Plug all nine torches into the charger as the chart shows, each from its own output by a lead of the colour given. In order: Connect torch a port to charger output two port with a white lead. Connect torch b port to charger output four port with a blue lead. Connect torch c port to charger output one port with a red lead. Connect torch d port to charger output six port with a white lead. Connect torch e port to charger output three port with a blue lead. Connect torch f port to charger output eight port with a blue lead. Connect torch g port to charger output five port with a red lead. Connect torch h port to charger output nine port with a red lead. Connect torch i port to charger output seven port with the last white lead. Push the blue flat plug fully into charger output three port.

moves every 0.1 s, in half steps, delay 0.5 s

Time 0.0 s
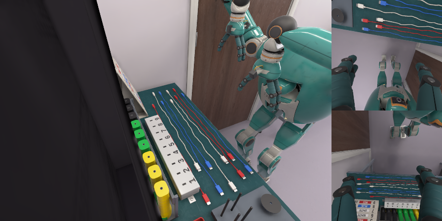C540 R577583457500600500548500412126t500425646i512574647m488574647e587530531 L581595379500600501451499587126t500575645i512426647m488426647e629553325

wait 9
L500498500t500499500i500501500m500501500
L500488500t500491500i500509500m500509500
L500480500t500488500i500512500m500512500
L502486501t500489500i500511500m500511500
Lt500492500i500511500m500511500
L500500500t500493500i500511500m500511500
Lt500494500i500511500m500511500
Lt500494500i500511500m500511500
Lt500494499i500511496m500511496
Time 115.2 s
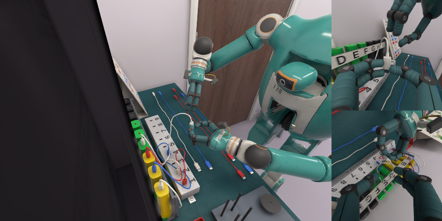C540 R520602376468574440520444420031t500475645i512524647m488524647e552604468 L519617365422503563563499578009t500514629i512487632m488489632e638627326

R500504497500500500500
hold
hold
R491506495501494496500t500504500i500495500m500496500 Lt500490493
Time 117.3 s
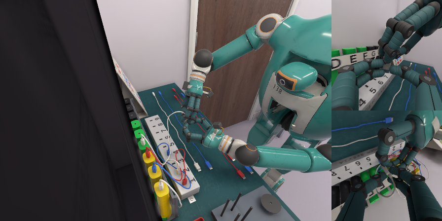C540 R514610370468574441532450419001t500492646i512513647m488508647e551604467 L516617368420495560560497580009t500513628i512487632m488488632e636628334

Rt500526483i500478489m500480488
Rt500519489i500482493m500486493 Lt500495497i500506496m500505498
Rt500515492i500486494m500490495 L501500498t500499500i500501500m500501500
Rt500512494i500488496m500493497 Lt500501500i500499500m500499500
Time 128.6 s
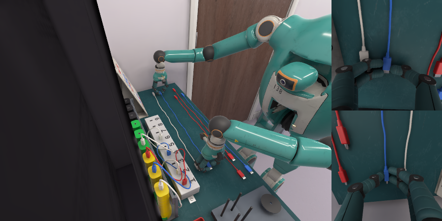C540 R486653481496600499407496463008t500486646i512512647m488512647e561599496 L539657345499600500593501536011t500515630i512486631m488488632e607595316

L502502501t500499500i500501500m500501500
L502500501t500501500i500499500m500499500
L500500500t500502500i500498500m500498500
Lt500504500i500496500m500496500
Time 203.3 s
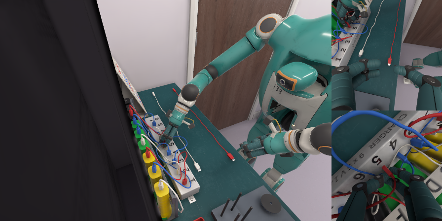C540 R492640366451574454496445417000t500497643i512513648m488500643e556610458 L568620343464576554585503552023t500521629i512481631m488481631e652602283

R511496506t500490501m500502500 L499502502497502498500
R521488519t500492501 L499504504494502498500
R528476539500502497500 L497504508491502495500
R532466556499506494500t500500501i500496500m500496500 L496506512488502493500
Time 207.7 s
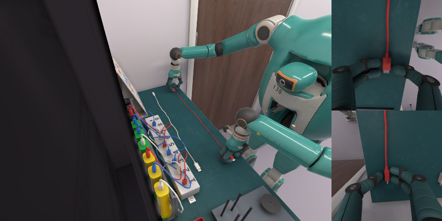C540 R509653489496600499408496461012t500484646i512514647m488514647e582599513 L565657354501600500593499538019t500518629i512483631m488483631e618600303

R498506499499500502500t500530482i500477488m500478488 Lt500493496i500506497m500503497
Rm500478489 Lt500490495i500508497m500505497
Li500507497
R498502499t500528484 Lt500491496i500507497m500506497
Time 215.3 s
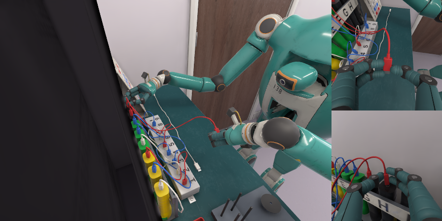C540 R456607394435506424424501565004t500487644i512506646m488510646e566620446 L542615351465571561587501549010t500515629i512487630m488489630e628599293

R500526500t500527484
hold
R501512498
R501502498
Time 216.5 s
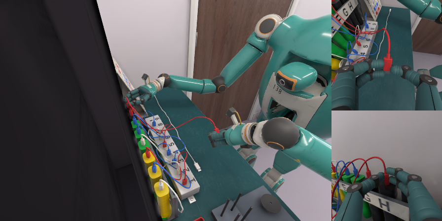C540 R456609395435500424424507565003t500488644i512506645m488510646e567621445 L542615351465571561587501549010t500515629i512487630m488489630e628599293

Rt500495501i500510501m500506500
Rt500494501i500510501m500506500
R502502501t500495502m500505500 L499502502
R510504510500500500500t500498501i500502500m500502500 L496502505503498500500
R518504522502498501500 L494502508504498501500
R531500532506494505500t500501500m500499500 L487502513506498505500
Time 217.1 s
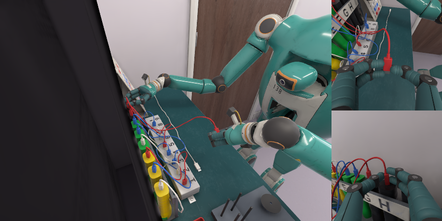C540 R456608395435500424424507565007t500487644i512509646m488512646e567621445 L542615351465571561587501549010t500515629i512487630m488489630e628599293

R541496535511490511500t500496500i500504500m500504500 L480502520509496507500
R546490526519482518500t500493500i500507500m500507500 L477502525511494509500
R546484516529474525500 L476502527513494510500
R542480508535468530500 L473502527515494510500
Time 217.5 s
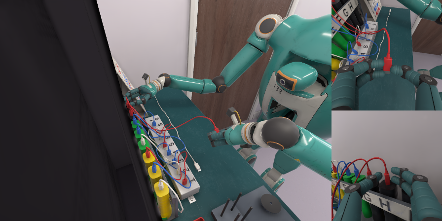C540 R458608396435499424424507565018t500482646i512517647m488517646e569622447 L541615352465570562587500550010t500515629i512487630m488489630e628600294

R541482499538464532500i500502500e473480540 L475502529515494510500
R542478498538464535500 L475502529513494510500
R542478498538464535500 L475504526513494510500
R540476498538464532500 L475502529513496510500
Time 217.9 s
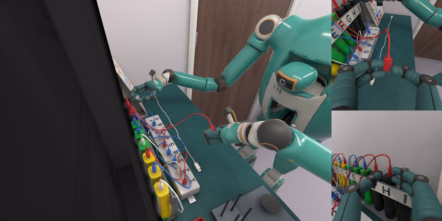C540 R467607402443503418418491556027t500477646i512521646m488521646e571624456 L537616357459563566585501552010t500515629i512487630m488489630e627604298

R541476497540464534500 L475504529513494510500
R541478497540464534500 L475502529514494511500
R542480495540466534500 L475504529515494510500
R542484495537468537500 L473504527514494508500
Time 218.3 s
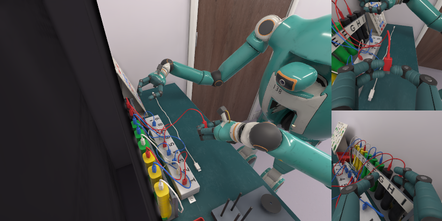C540 R478602402466519408414454522032t500475646i512524647m488524646e566619465 L530616364451552570583501556010t500515629i512487630m488489630e627608304

R541492497536470538500 L473502527513494510500
R542500498535472543500 L475502529513494510500
R542506498533474546500 L475504529513494510500
R542510498531478548500 L475502529513494510500
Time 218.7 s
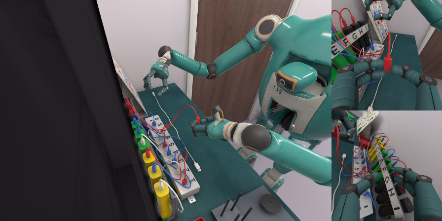C540 R486598401482538409426434487032t500475646i512524647m488524646e559611472 L525616369445541573580501559010t500515629i512487630m488489630e626613311

R542510498531478548500 L475502529514494508500
R542510498531476548500e507496521 L475502529514494508500m500506497
R542514495531476548500 L475504529513494510500
R541514494530478546500 L475504529513494510500
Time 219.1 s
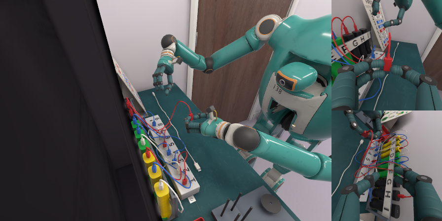C540 R497597401485559421460423450032t500475646i512524647m488524646e557606478 L519617377439529574578501563010t500515629i512487630m488489630e625616318

R536516493529480543500 L473504527513494510500
R523520487523482536500 L476504524513494510500
R510524480516486525500 L480502522512496507500
R498522480510494513500 L485502516508498503500
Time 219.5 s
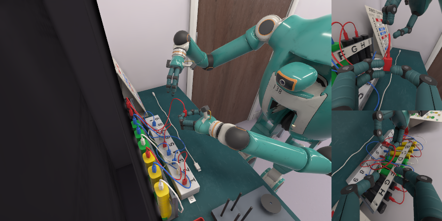C540 R505600400475569432493429430032t500475646i512524647m488524646e559605483 L514617383435518574575499566010t500515629i512487630m488489630e623618327

R494516482505498507500 L490500513505498504500
R494510488
L499502502
R500500500
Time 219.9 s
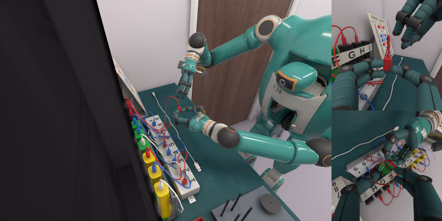C540 R511604398463573442524447419032t500475646i512524647m488524646e559604486 L508617388431506573573498569010t500515629i512487630m488489630e621618336

hold
Rt500505500i500496500m500496500
R495506493502500501500t500506500i500495500m500495500
R490512487504500501500t500506500i500495500
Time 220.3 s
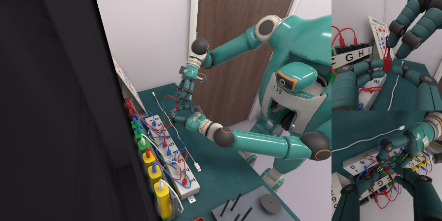C540 R510607395460573444528451417032t500475646i512524647m488524646e559605484 L506617391431502572572497569010t500515629i512487630m488489630e620618339

R484514485t500506500i500495500m500495500
R483514486t500506500i500495500m500495500
R486512492t500506500i500495500m500495500
R490508497t500506500i500495500m500495500
Rt500506500i500495500m500495500
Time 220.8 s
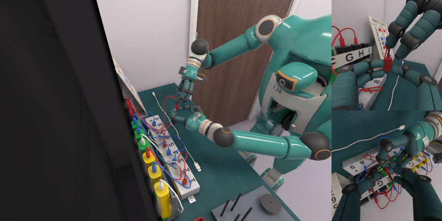C540 R509608394460573445528452417024t500479646i512520647m488521646e558605483 L506617391431502572572497569010t500515629i512487630m488489630e620618339

Rt500506500i500495500m500495500
R500500500t500506500i500495500m500495500
Rt500501500i500499500m500495500
Rt500500499m500495500
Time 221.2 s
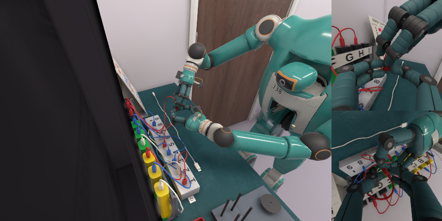C540 R506610392460574445528453416011t500486646i512515647m488515647e557605481 L506617391431502572572497569010t500515629i512487630m488489630e620618339

Rt500502499i500497499m500498500
Rt500515493i500489495m500493496
Rt500525486i500480491m500485491
Rt500531480i500474487m500479488
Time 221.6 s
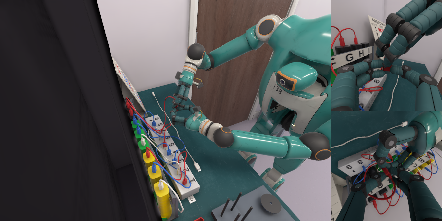C540 R506611392460574445528453416002t500491647i512512648m488510647e557605481 L506617391431502572572497569010t500515629i512487630m488489630e620618339

Rm500483491
hold
Ri500474487
Lt500493497i500507497m500504498
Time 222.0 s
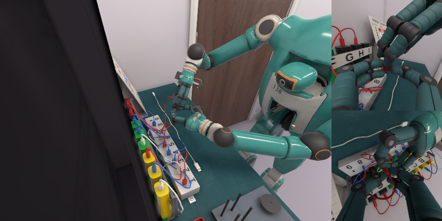C540 R506611392460574445528453416000t500493645i512512647m488504645e557605481 L506617391431502572572497569010t500515629i512487630m488489630e620618339

L500500500t500498499i500502499m500502499
L501500498t500501500i500499500m500499500
Lt500502500i500498500m500498500
L501500498t500503500i500497500m500497500
L508500493t500504500i500496500m500496500
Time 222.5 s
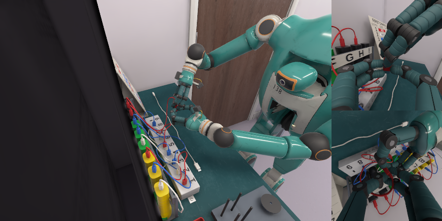C540 R506611392460574445528453416000t500496645i512512647m488500643e557605481 L506617390431502572572497569010t500515629i512488630m488489630e620618339

Rt500525483i500475488m500488493 L518500484t500505500i500495500m500493500
R492502504500502500500t500520488i500480491m500493496 L532500466498500499500t500503500
R483502509500506500500t500515492i500485493m500497498 L543498455495502496500t500501500
R469502517500510500500t500513493i500486494m500498499 L548498451486504492500
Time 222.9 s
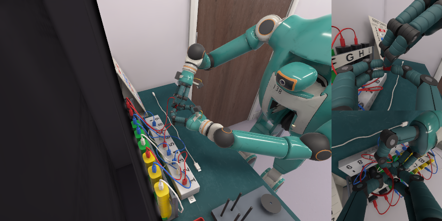C540 R506611392460574445528453416000t500496644i512512647m488500643e557605481 L506617390431502572572497569013t500517629i512485631m488487630e620618339

R457502522498516499500 L547500453480506487500
R448504528497520500500 L542500457474508482500
R444506530499520502500 L539500460468510480500
R441506530500520500500e498500493 L537500463466510478500
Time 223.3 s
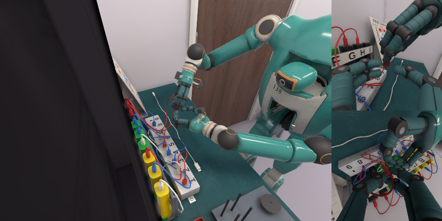C540 R505611392460574446527453416000t500496644i512512647m488500643e557605481 L512617385431504572572497570023t500521629i512481631m488481630e626622332

R440504531500522500500 L537502463466510476500
R444506530500522500500 L535500462464510474500
R448510528499520502500 L535502462464510474500
R458522521499516502500 L535500462465510477500
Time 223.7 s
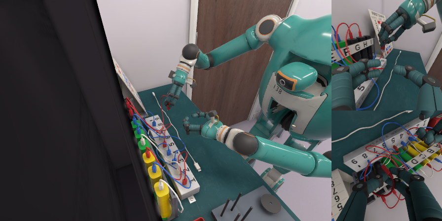C540 R495612398453573450516452414000t500496645i512513647m488502644e557604482 L522618375435524572575501566024t500521629i512480631m488480630e630619317

R470536515500510500500 L536502464465510477500
R483550509500506500500 L536502464466510476500
R492558504 L536502464466510476500
R497560500 L533502468467508477500
